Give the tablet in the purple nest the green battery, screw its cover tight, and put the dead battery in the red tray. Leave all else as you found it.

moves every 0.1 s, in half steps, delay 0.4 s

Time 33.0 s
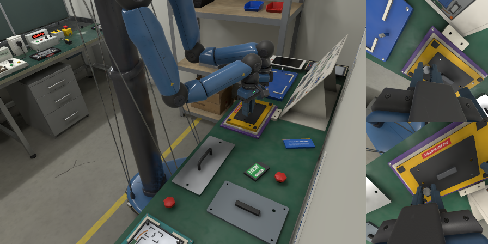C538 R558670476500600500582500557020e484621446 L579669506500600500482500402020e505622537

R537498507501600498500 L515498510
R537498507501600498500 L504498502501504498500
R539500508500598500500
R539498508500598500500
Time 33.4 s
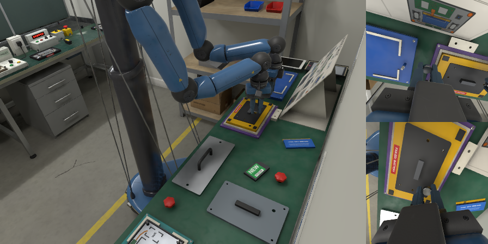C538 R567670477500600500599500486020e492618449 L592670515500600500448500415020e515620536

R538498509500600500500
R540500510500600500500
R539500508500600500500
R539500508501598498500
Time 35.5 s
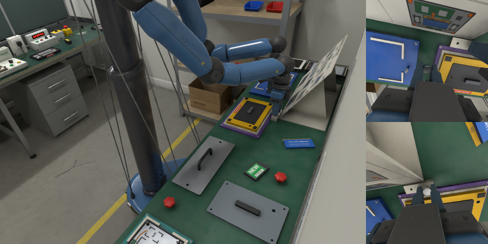C538 R590678482499600500445500417020e516605456 L593670515500600500445500417020e516619536

hold
hold
R498500499
hold
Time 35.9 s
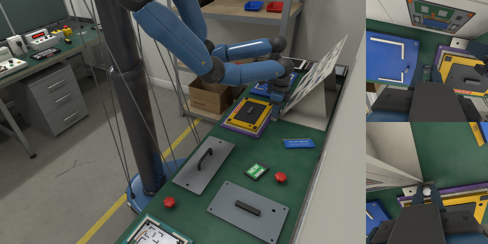C538 R590680482499600500445500417020e517605456 L593669515500600500445500417020e516619536

hold
hold
R500482500
R497464501
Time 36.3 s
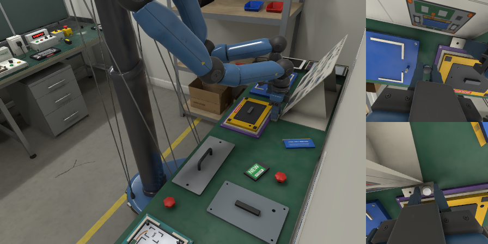C538 R590681482500600500445500417032e517605456 L593669515500600500445500417020e516619536

R491450500500490500500
R480446498499474502500
R461464497499446502500
R443488496500420500500 L499498497
R431500497500408500500 L503498479
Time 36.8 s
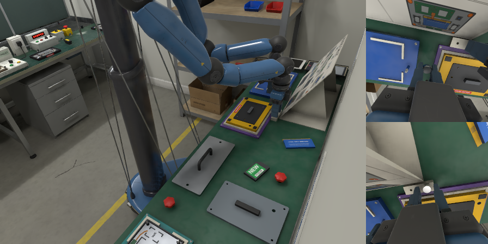C538 R590677482500600501445501417032e515606456 L593670515500600500445500417020e516619536

R429502496500406500500 L506498455
R430502494500406500500 L508500431
R433500493500406500500 L509502412
R437500495499410502500 L509510416
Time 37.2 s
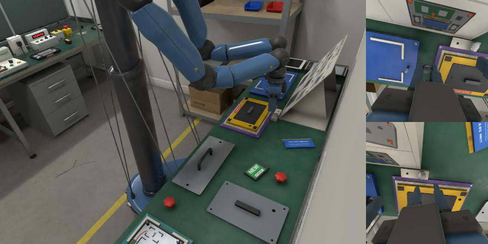C538 R582669481500600500480500402032e507611454 L593670515500600500445500417020e516619536

R443502496499420502500 L510518432
R458510498500442500500 L505526462
R475518500500466500500 L500530487
R488512500 L499520497
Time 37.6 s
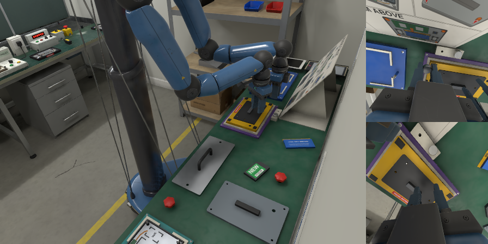C538 R567669480500600500549500413032e493618450 L595670501500600500445501417020e521617531

R497504501
R500500500500500500500
L499500502
hold
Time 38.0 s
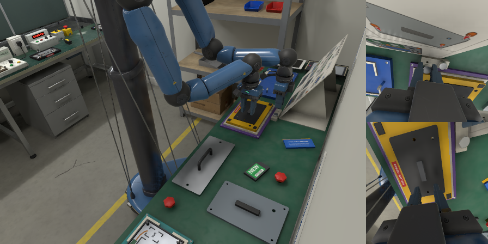C538 R558672479500600500583500444032e485620447 L596675491500600500445500417020e524615527

R500500500
L500502500
L501506498
L501508498
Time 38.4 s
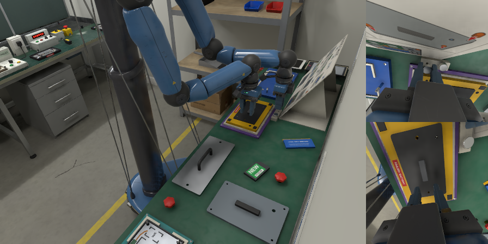C538 R557672479500600500583500445032e485620447 L596676492500600500445500417020e524615527

L501510498
L500510500
L500510500
L500510500
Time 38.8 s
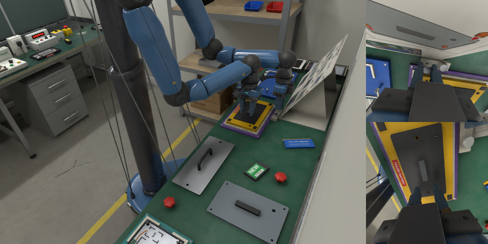C538 R557672479500600500583500445032e485620447 L596677491500600500445500417020e525615527

L500510500
L500508500500500500512
hold
hold
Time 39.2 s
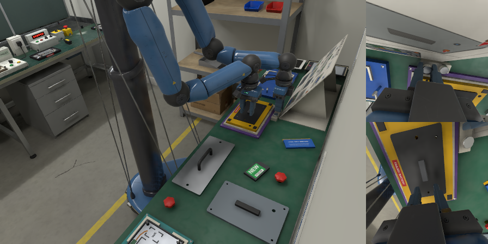C538 R557672479500600500583500444032e485620447 L596679491500600500445500417020e525615526

hold
hold
hold
hold
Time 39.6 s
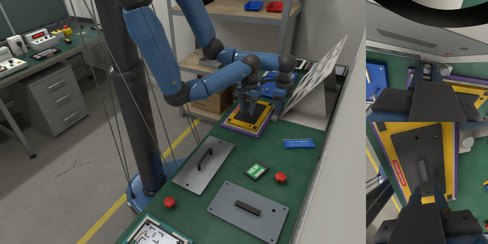C538 R557672479500600500583500444032e485620447 L597681491500600500445500417024e525615526

hold
L500482500
R501500503500500500497 L499464502
R510500515 L493452508495500504500
R520500529 L489450517489500508468
R524506536 L481466535478500515500
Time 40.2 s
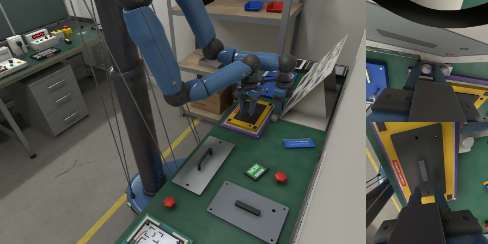C538 R557672479500600500583500444032e485620447 L597681491500600500445500417032e525615526

R519512531 L472488551467500523500
R511518517500498500500 L466496559462500525500
R503520506500498500471 L466496559462500525500
R498514499500500500500 L466496554464500524500
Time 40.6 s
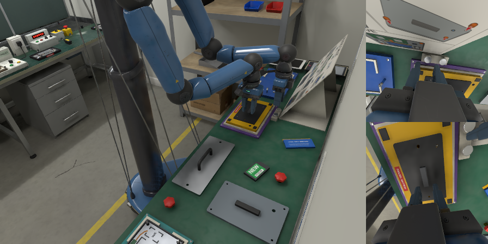C538 R560673484500600500583500445029e488619449 L595670494496600494445493417031e524616528

L471496548469500524500
L478500536477500517500
L488502523485500510500
L494502511493500505500
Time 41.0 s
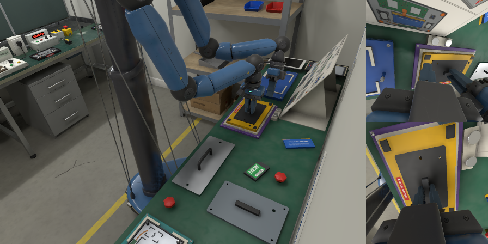C538 R563676487500600500584500445013e491618451 L588669507479592466449460424000e521618537

hold
hold
hold
hold
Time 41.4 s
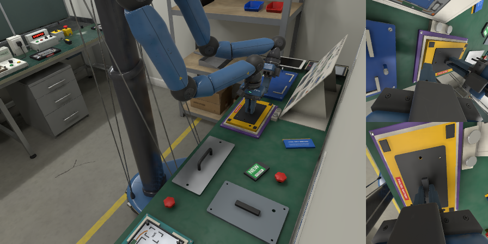C538 R562676487500600500583500445013e491618451 L583669514469582452454443432000e521618542

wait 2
L502500501
hold
L500500500
hold
R500492500
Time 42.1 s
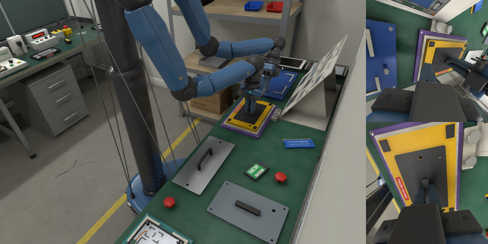C538 R562676487500600500583500445013e491618451 L583669514469582452455443432000e522618543

R500476500
R500460488500506500500
R498454467500518500500
R495466438500534500500
R493484408500550500500
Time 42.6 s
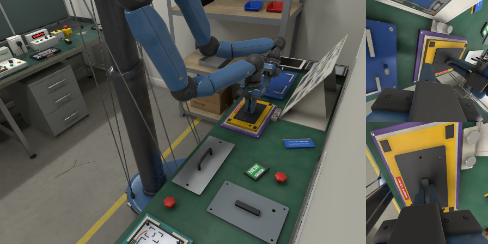C538 R562675487500600500583500445013e491618451 L584670514469582452455443432000e522618543

R494496390500560500500
R494500385500562500500
R493500387499562502500
R493500387497562501500 L500500500
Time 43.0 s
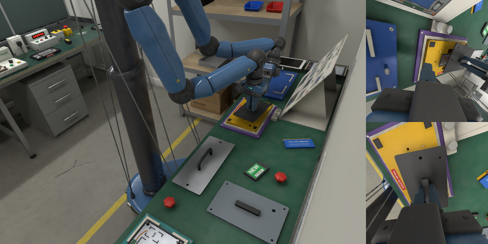C538 R562667477500600500572500430013e489619448 L583669514469582452455443432000e522618543

R495506392497560501500
R494520403498554499500
R495534425498540499500
R499550456498524499500
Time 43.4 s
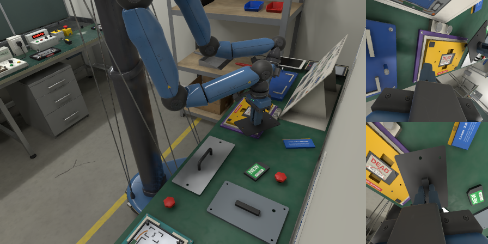C538 R561667452500600501532501405013e483621441 L584669514469582452455443432000e522618543

R499554481500512500500
R498548495
R500536500
R500524500
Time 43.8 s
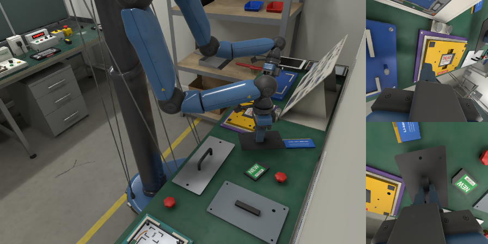C538 R560673433500600500497500400013e480622438 L583670514469582452455443432000e522618543

R500514500498500499517
hold
hold
hold
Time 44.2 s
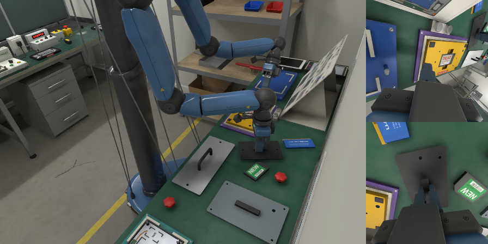C538 R560683432500600500493500400013e480622437 L584670514469582452455443432000e522618543

hold
hold
hold
hold
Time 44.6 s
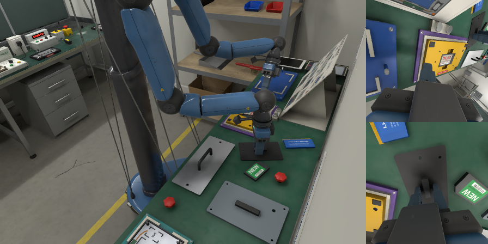C538 R560684432500600500493500400030e480622437 L583670514469582452455443432000e522618543

R500482500 L489500487
R500464500 L476502473
R499446502 L468504467
R499438506502496501500 L464504462
R502442530502484501500 L463504459
R504454559500468500532 L466504461
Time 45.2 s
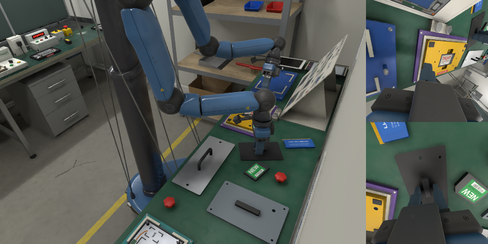C538 R560682432500600500493500400030e480622437 L583670513469582452455443432000e521618542

R507474588500452500500 L472508471499500502500
R510488608500442500500 L481512481
R509496617499440502500 L491510491
R508496618500438500500
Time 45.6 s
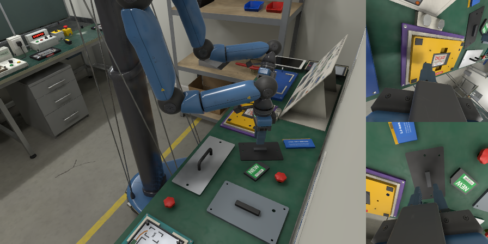C538 R560670435500600500499500400030e481622438 L575671504469582452454443431000e514620541

R509496617502438501500
R509496614502440501500
R508498602503446499500
R506502585501454498500
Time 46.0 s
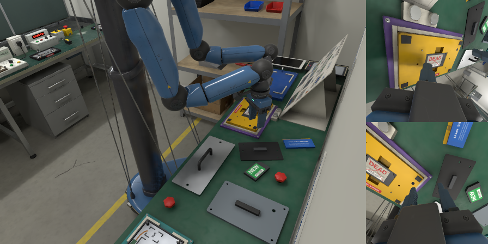C538 R561666457500600499538499408058e484621442 L571673499468582452455443432000e511621540

R504516552500472500500
R502528522502488501500
R500520504
hold
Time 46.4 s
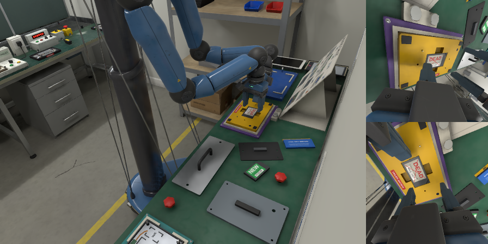C538 R563666481500600500575500434062e491619450 L571673500468582452455443432000e511621540

hold
R500500500
hold
hold
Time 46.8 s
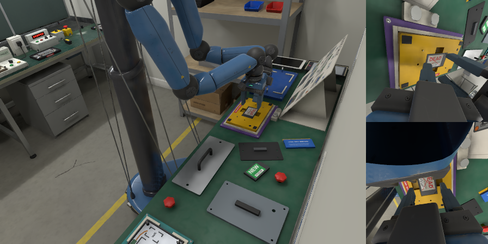C538 R564670489500600500583500445062e493617452 L571673500468582452455442432000e511621540

R500518500 L498510499
R500536500 L498522499
R500538500 L497522501
R500532500 L499518502
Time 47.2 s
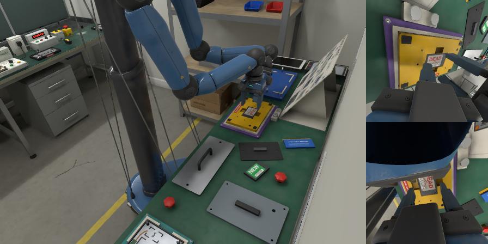C538 R563670489500600500583500444062e493618452 L571673500469582452455442432000e511621540

R500526500 L500516500
R500522500500498500500 L500514500
L500516500
R503504499500500500500
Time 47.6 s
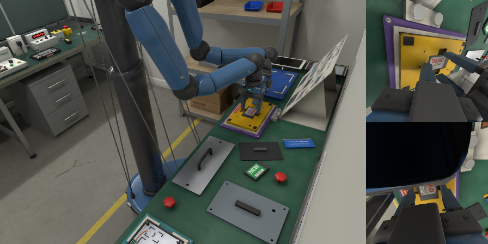C538 R563676489500600500583500444062e493618452 L571676500468582452455442432000e511621540

hold
R504502502500500500468 L500516500503500499500
hold
R503500499
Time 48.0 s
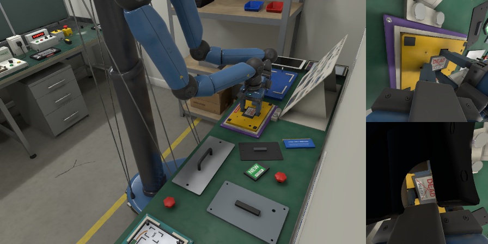C538 R563680489500600500584500445062e493617452 L571677500468581451455442432000e511620540

R503500499
hold
hold
hold
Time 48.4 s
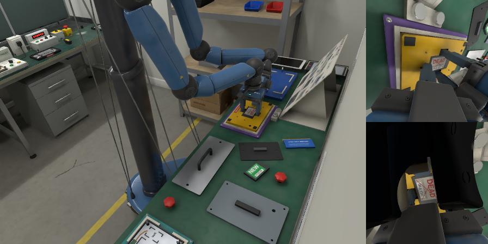C538 R563680489500600500584500445062e493618452 L571677500468582452455442432000e511621540

hold
R502496501
R502490501
R502484501
R504480502
R504476502
R504474502
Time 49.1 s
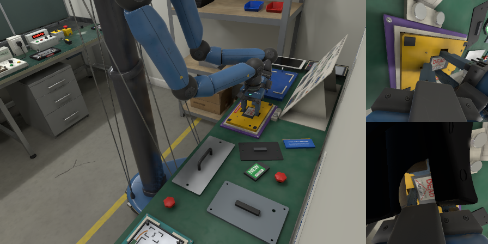C538 R563680488500600500583500445051e492618452 L571677500468581452455442432000e511621540

R502486501
hold
R503502499
hold
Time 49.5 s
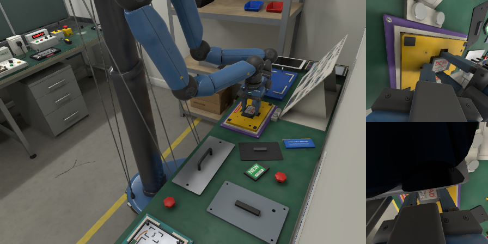C538 R563677489500600500584500445051e492618452 L571677500468581452455442432000e511621540

hold
hold
R504500500
R506502501
R506502501
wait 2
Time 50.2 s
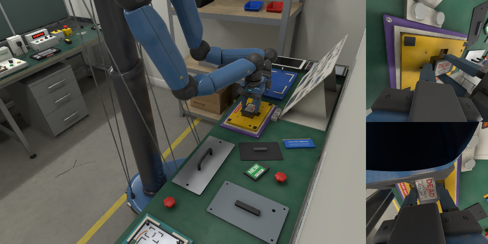C538 R563675489500600500584500445051e492618452 L571677500468582452455442432000e511621540

R502478496 L500498500
R499458486 L502478501
R488460455 L504450505504500497500
R475476420 L511436517507500495534
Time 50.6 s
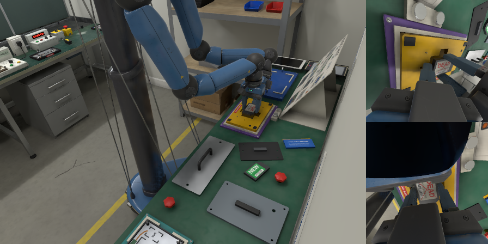C538 R564675489500600500584500445051e493617452 L571677500468581452455442432000e511621540

R464488399 L530456546519500485500
R462496390 L552484576532500479500
R465500388 L565498594538500475500
R467502389 L569502599542500473500
